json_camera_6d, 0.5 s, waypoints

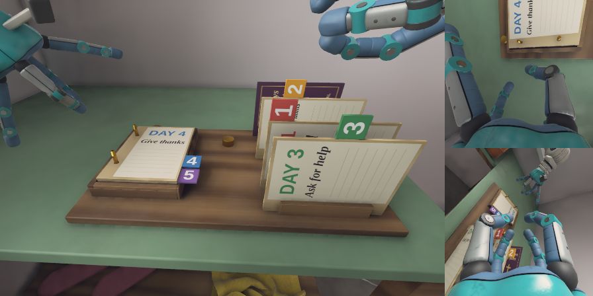R 80 -102 156, -88 19 44, 15 -76 63, 29, tips 0 -21 123, 21 0 123, 0 21 123, -21 0 123. L -225 -72 327, 38 53 76, 62 46 -63, 31, tips 0 23 123, 96 0 108, 0 -22 123, -96 0 108. Base. Head 12 34. Camera 233, 0 -83 -55
{"right": {"position": [0.080, -0.102, 0.156], "rotation": [-0.456, -0.619, -0.639, 0.146, -0.761, 0.633], "gripper": 0.029, "thumb": [0.000, -0.021, 0.123], "index": [0.021, 0.000, 0.123], "middle": [0.000, 0.021, 0.123], "ring": [-0.021, 0.000, 0.123]}, "left": {"position": [-0.225, -0.072, 0.327], "rotation": [0.684, -0.712, 0.158, 0.623, 0.458, -0.634], "gripper": 0.031, "thumb": [0.000, 0.023, 0.123], "index": [0.096, 0.000, 0.108], "middle": [0.000, -0.022, 0.123], "ring": [-0.096, 0.000, 0.108]}, "base": [0.000, 0.000, 0.000], "head": [0.201, 0.586]}

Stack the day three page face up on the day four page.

{"right": {"position": [0.207, -0.066, 0.172], "rotation": [-0.534, -0.241, -0.811, -0.268, -0.861, 0.433], "gripper": 0.028, "thumb": [0.000, -0.021, 0.123], "index": [0.021, 0.000, 0.123], "middle": [0.000, 0.021, 0.123], "ring": [-0.021, 0.000, 0.123]}, "left": {"position": [-0.225, -0.072, 0.327], "rotation": [0.684, -0.712, 0.159, 0.624, 0.458, -0.633], "gripper": 0.032, "thumb": [0.000, 0.023, 0.123], "index": [0.097, 0.000, 0.108], "middle": [0.000, -0.022, 0.123], "ring": [-0.097, 0.000, 0.108]}, "base": [0.000, 0.000, 0.000], "head": [0.201, 0.585]}
